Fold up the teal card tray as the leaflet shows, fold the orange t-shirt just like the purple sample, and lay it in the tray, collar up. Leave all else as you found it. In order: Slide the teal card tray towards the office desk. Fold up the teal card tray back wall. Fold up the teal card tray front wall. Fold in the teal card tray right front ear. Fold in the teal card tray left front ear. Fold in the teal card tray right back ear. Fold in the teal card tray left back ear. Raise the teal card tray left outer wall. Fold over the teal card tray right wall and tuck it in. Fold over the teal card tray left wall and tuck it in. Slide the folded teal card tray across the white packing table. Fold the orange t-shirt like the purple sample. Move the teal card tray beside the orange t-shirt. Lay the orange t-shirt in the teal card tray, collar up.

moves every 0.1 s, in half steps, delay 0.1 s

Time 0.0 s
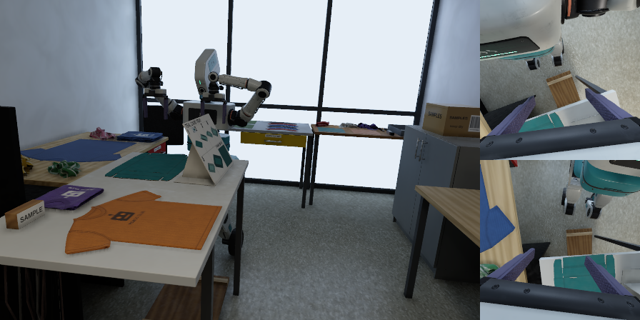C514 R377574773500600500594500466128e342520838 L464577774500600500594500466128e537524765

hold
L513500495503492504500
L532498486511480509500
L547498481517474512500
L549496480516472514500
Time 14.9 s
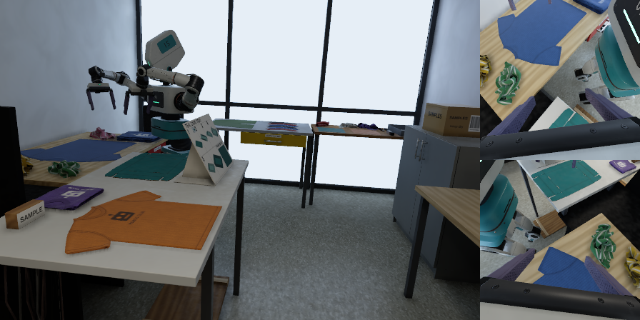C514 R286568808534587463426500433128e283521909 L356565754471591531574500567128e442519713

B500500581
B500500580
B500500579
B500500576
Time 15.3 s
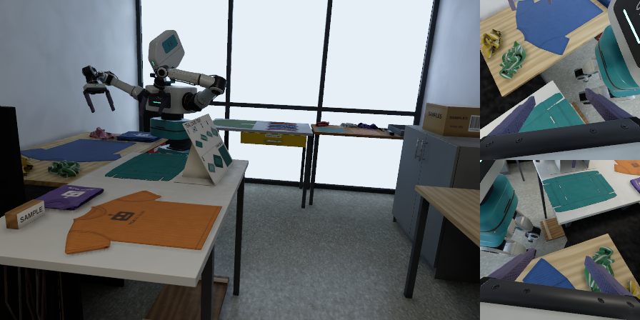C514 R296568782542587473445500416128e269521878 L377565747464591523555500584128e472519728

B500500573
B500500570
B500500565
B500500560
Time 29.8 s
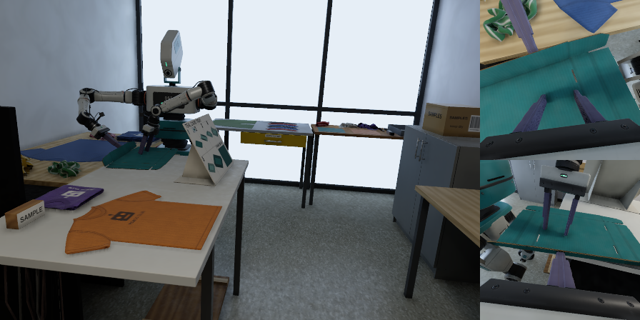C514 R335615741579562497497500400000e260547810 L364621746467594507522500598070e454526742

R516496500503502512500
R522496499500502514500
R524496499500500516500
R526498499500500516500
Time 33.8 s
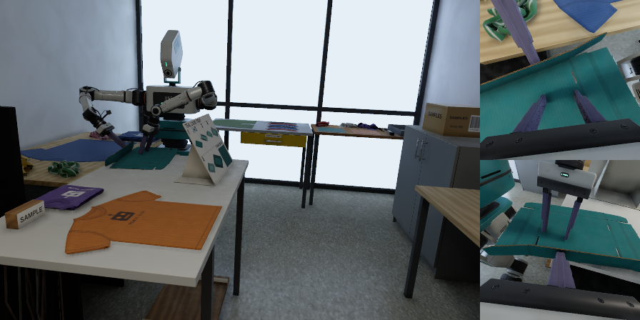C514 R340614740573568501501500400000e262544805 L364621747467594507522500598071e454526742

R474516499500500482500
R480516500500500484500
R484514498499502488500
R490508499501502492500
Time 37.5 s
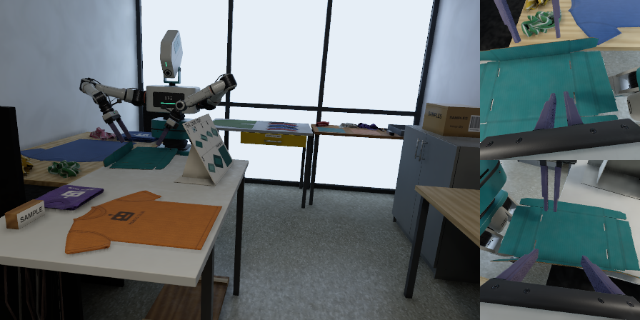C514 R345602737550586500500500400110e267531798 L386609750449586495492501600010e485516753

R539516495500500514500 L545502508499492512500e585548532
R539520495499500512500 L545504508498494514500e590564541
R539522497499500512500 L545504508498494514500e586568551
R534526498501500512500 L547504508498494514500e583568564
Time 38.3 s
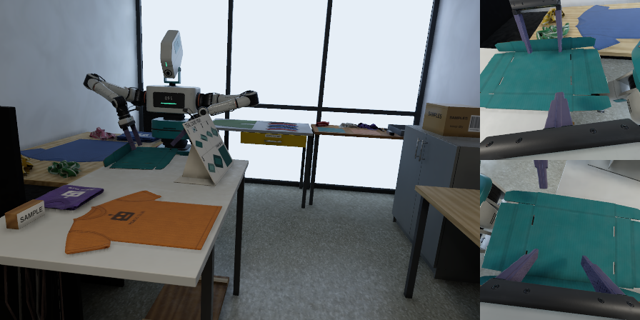C514 R359612735534594500500500400110e281524781 L405610753434574488482501598000e519539776

hold
hold
hold
hold
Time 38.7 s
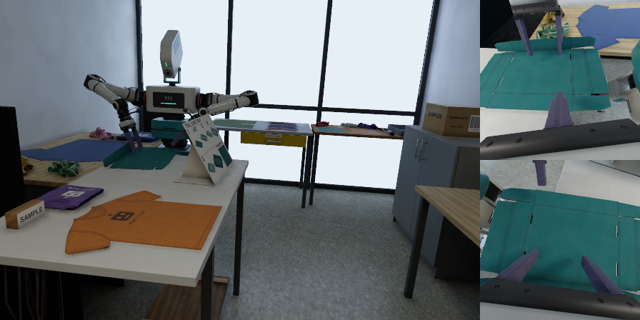C514 R360614735534594500500500400110e282525779 L405610753434574488483501598000e520539776

R500506500 L510508497499500508500
R500514500 L522514499498500514500e532542552
R500518500 L528516499498500514500e535546561
R500516498498500500500 L526518499498500514500e529538558
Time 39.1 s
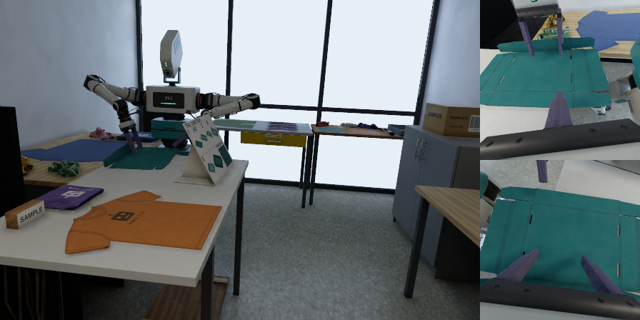C514 R360616735534594500500500400110e282526779 L408612753429570487483500598000e523543782

R500516500 L524520499498500514500e522528553
R500516500 L524518499498498514500e514520550
R500514500 L522520501497498512500e511514540
R500512500 L520524504497498508500
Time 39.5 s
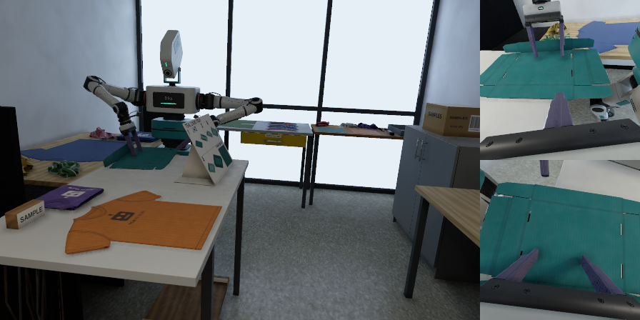C514 R360620735534594500500500400110e282527778 L413616753422561486482500598000e528550794

R500510500 L515528508499498506500
R500510500 L513530510499498506500
R500514500 L511530507499498506500
R500516500 L511530507500498504500
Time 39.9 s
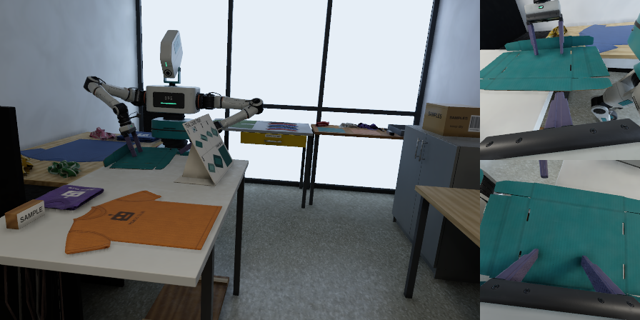C514 R360621735534594500500500400110e283528778 L416622754419557484480500598000e530552799

R500518500500498500500 L507520505500498502500
hold
hold
hold
hold
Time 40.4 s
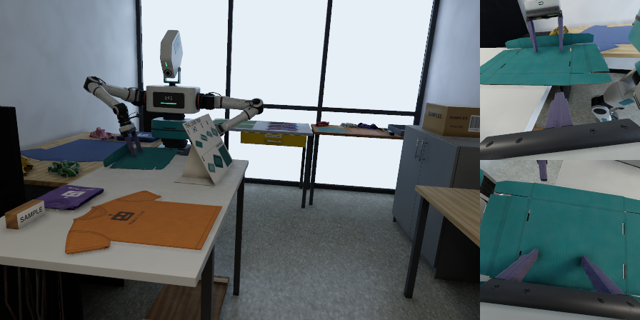C514 R360621735534594500500500400110e282528778 L418625755419556483479500598000e530552800

hold
L498500496
hold
hold
hold
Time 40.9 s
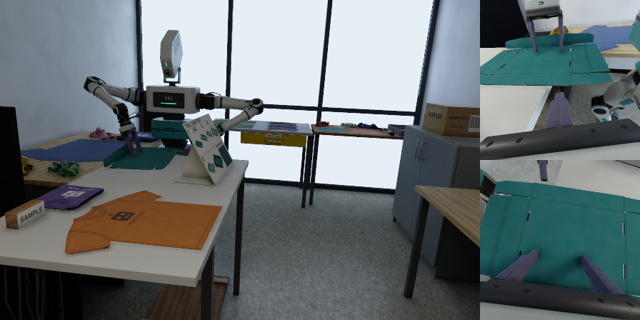C514 R360621735534594500500500400110e282528778 L418625755419556483479500598000e530552800

L486516498
L474530497e485512456
L468524498e485514454
L466510500e487512460
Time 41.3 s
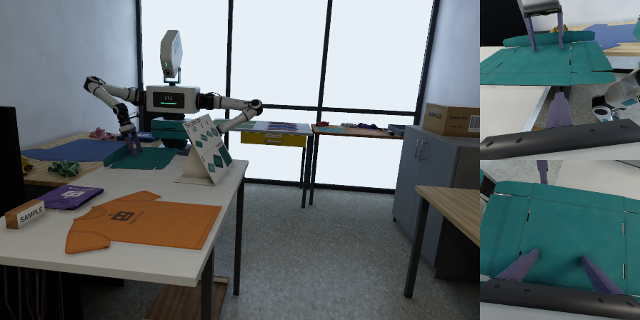C514 R360621735534594500500500400110e282528778 L414629755419556483479500598000e528553794

L476496499
L492486497
L502480498
L504478498
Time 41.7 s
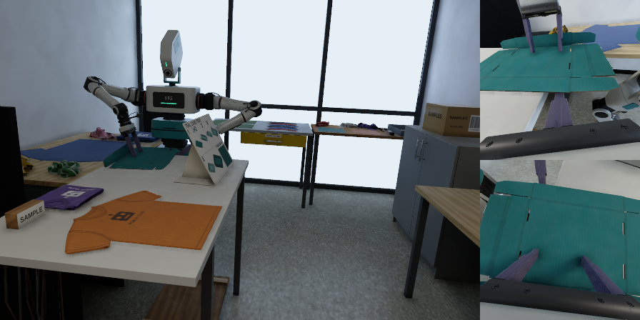C514 R360621735534594500500500400110e282528778 L410628755419556483479500598000e526555789

L502480498
L498478498
L495476493500502500500
L492476487500506498500
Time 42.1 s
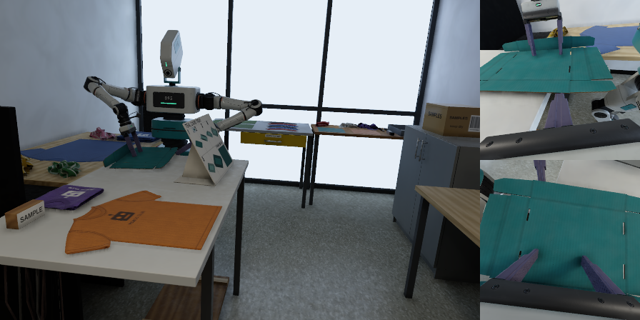C514 R360621735534594500500500400110e282528778 L410623755419556483479500598000e528553792

L489476478501510492500
L486476468502512486500
L481476461502514482500
L479478461500514480500
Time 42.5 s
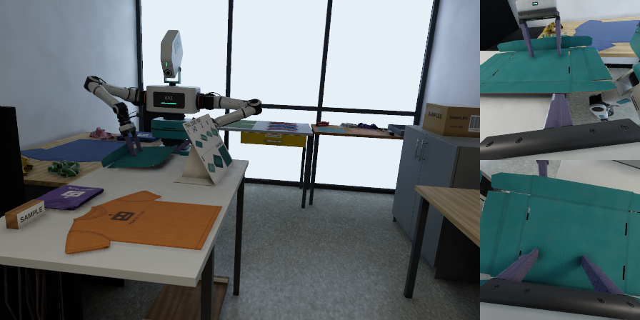C514 R359620734534594499499499400110e283528778 L410619751424564491487499599000e526552788

L477480459500514480500
L475482459500512480500
L475484461500510480500
L475486461498506482500e449466437
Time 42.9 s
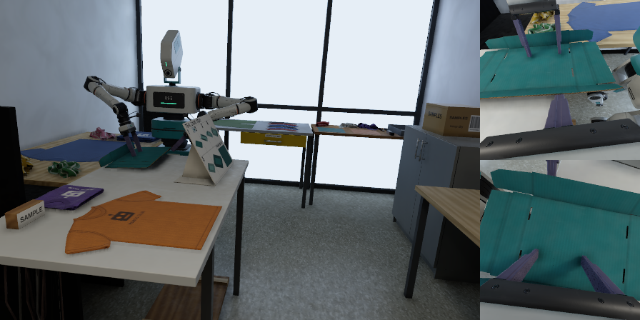C514 R359620733534594499499499400109e283528778 L406616744435576500498499600000e519548774

L472486464498502484500e452466446
L469490474498498484500
R505524511 L468492484498498484500
L468496494498500486500
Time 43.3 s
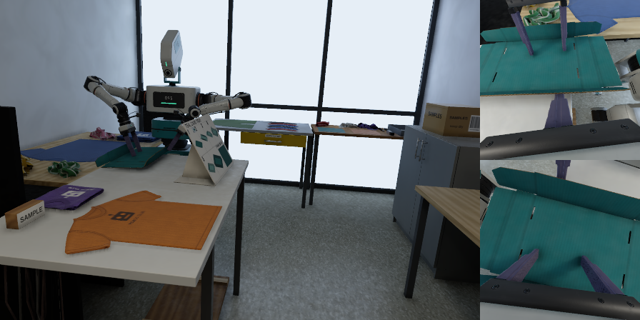C514 R359620733533594499500499400108e283528778 L402614739448585501500499600000e508541762

L470500498498500486500
L474504499500500486500
L476506499499500488500
L476508499499500490500
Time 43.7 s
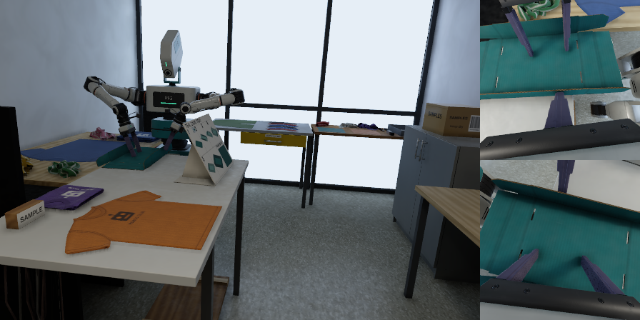C514 R359621734533594500501500400109e283528778 L397614738458591500500500600000e498536754

L480512500501500494500
L482514500
L486516498
L488518499
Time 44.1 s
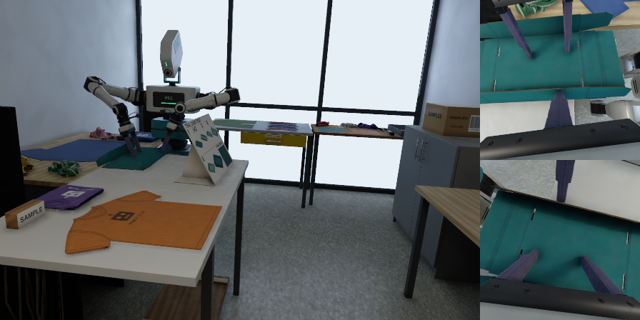C514 R359621734533594500501500400109e283528777 L393615739462593500500500600000e491534750

L490518497
L494516497
hold
L498512496
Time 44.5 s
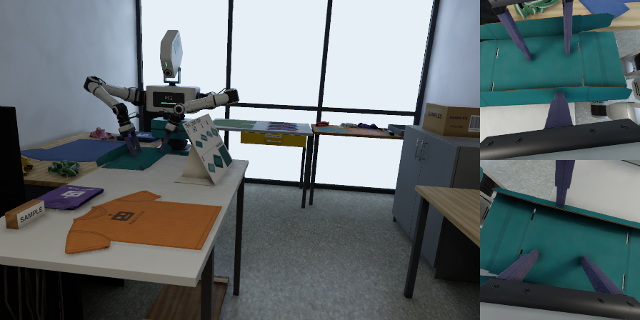C514 R359621734533594500501500400109e283528777 L392616739461592500500500600000e490535749

hold
L498512496500498498500
hold
hold
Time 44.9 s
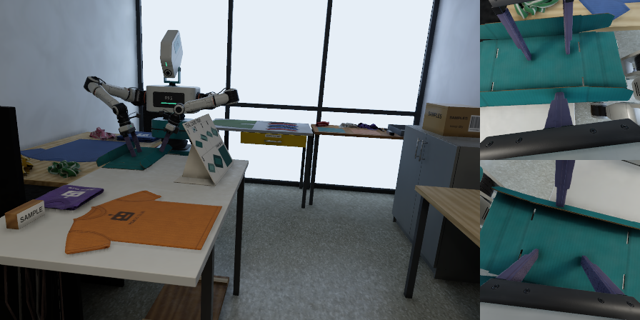C514 R359621734533594500501500400109e283528777 L392617739461592500500500600000e490535749

hold
hold
L492512497500510498500
L486514496500520498500
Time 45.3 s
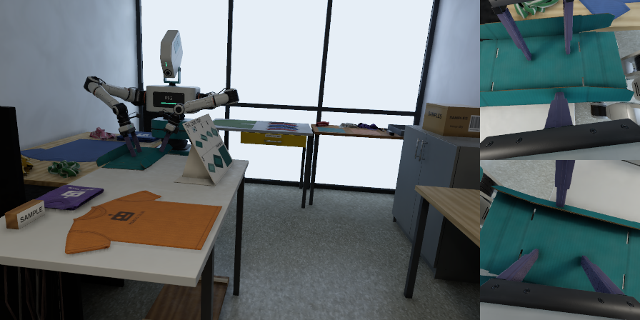C514 R359621734533594500501500400109e283528777 L392617739462592500501500600000e490535749

L484518496500514500500
L484520498
hold
hold
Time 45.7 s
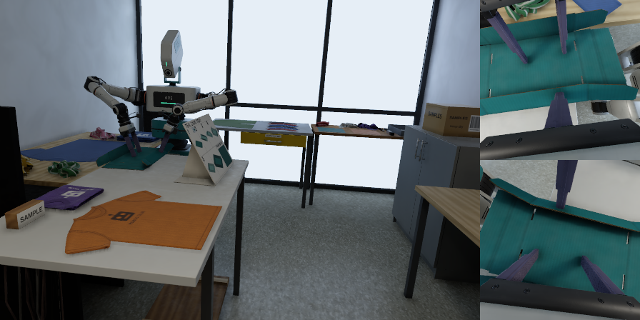C514 R359621734533594500501500400109e283528777 L391617739462593504509500600000e488536748

L488516499500502500500
hold
hold
hold
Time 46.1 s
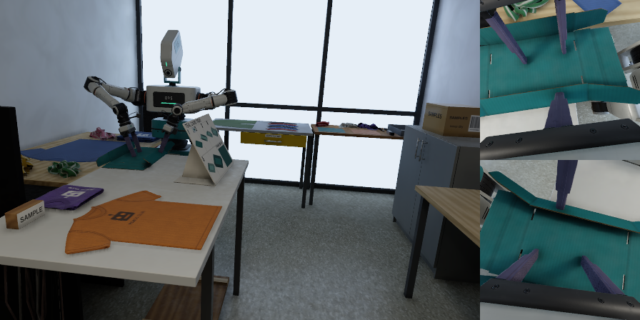C514 R359621734533594500501500400109e283528777 L391618739463593504510500599000e487537747

hold
hold
hold
hold
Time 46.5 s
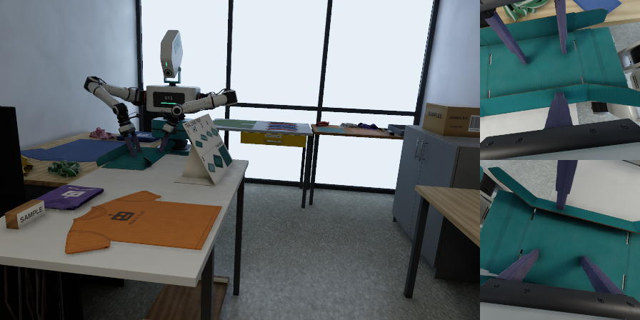C514 R359621734533594500501500400109e283528777 L390618739463593504510500599000e487537747

hold
hold
hold
hold
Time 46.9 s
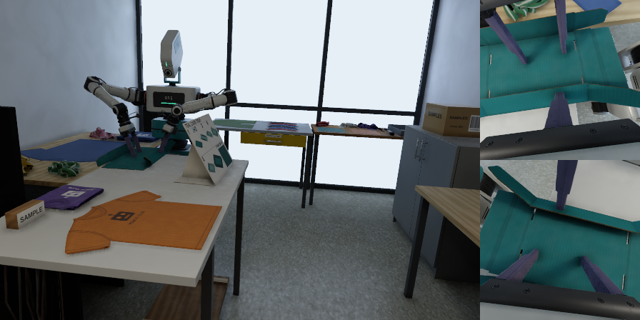C514 R359621734533594500501500400109e283528777 L390618739463593504510500599000e487537747

L496500498
L502488496
L511482495
L521480496500500502500
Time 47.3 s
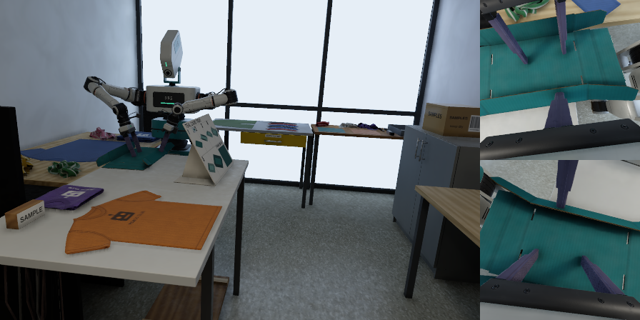C514 R359621734533594500501500400109e283528777 L391616738463593504510500599000e488536748

L527486495500500504500
L531492496501500508500
L533498496503500510500e545508528
L533504496501500508500
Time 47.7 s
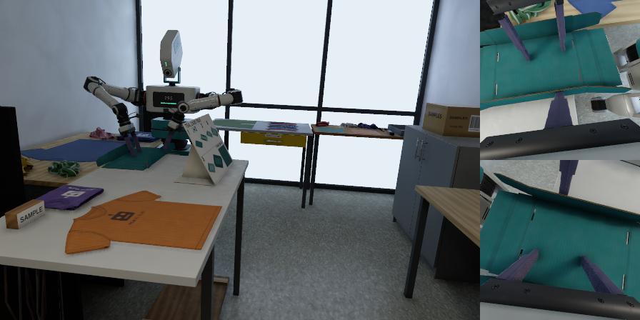C514 R359621734534594500501500400109e283528777 L398613738459591504510500599000e495536752

L533508494
L532514500
L526514519500500496500
L519510541501500492500
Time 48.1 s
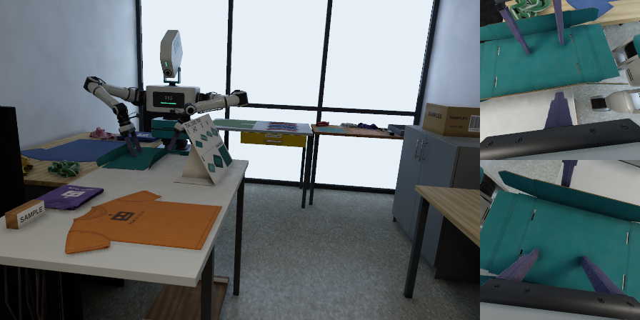C514 R359621734534594500501500400109e283528777 L405615738457590504510500599000e503538757

L516508550499500490500
L516510550499498490500
L514510552501500488500
L510512552503500488500
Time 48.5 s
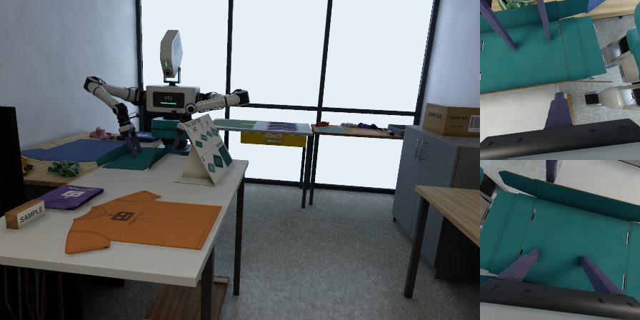C514 R359621734534594500501500400109e283528777 L408616749463593503509500600000e505537759

L506514553505500489500e481486488
L504516553508502487500
L502516553510502487500
L502516551509500489500
